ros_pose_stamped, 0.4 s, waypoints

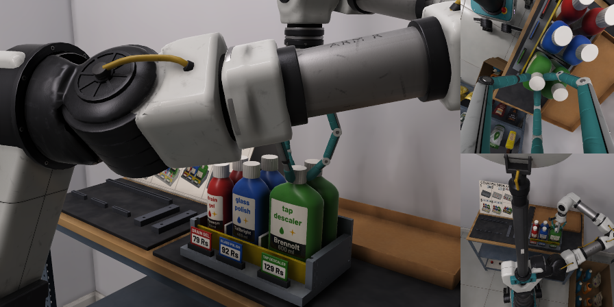R 384 -301 1005, 1 1 -100, 95 -31 1, 25, tips 0 -20 198, 16 10 199, -15 9 199. Base. Camera -334 -478 1232, 89 37 -26, 38 -92 0
pose: {position: {x: 0.3835, y: -0.3014, z: 1.0048}, orientation: {x: -0.809, y: -0.588, z: -0.008, w: 0.001}}
gripper: {position: 0.0249}
thumb: {thumb_x: 0.0000, thumb_y: -0.0199, thumb_z: 0.1985}
index: {index_x: 0.0163, index_y: 0.0096, index_z: 0.1993}
middle: {middle_x: -0.0153, middle_y: 0.0088, middle_z: 0.1992}
base: {forward: 0.0000, left: 0.0000, turn_left: 0.000}

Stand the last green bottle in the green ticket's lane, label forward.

pose: {position: {x: 0.3833, y: -0.3012, z: 1.0064}, orientation: {x: -0.809, y: -0.588, z: -0.008, w: 0.001}}
gripper: {position: 0.0152}
thumb: {thumb_x: 0.0000, thumb_y: -0.0279, thumb_z: 0.1985}
index: {index_x: 0.0233, index_y: 0.0136, index_z: 0.1993}
middle: {middle_x: -0.0213, middle_y: 0.0128, middle_z: 0.1992}
